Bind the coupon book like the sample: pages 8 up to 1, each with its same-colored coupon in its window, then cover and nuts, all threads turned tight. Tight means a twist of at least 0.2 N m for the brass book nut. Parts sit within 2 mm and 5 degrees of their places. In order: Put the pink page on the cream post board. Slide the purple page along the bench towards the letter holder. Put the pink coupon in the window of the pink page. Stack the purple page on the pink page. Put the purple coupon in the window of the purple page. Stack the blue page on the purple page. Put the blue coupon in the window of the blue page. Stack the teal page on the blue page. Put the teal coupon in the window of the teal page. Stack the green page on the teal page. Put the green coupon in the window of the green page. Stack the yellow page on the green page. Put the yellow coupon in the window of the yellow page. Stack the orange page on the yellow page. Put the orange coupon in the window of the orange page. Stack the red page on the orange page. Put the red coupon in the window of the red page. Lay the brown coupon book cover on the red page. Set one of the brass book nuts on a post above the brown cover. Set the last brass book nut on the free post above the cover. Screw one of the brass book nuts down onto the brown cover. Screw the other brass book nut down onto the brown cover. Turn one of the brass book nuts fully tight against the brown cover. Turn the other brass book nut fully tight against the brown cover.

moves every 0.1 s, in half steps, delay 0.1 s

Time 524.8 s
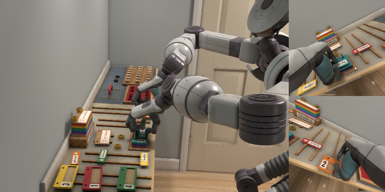C520 R509665645499599486401500512012t524536634i526581636m509554593e575599759 L504664577500599516600500495010t524464633i526422635m509445582e578593462

L496508507501498505500
L497508505502498504500
L500506500
hold
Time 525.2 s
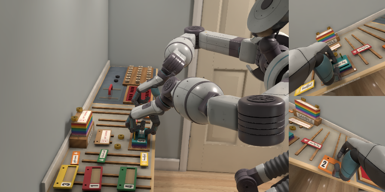C520 R509665645499599486401500512012t524536634i526581636m509554593e575599759 L503665578498599517600503496010t524464633i526422635m509445582e578593463

L502502497
L503502495
hold
hold
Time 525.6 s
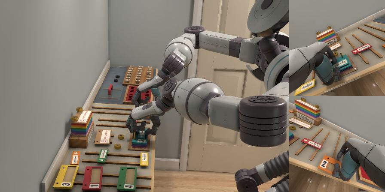C520 R509665645499599486401500512012t524536634i526581636m509554593e575599759 L503666578498599517600503496010t524464633i526422635m509445582e579594462

L499502502i501503499m500499499
L498502503t500499500i500501500m500500499
Lt500501500i500499500m500501500
Lm500501501
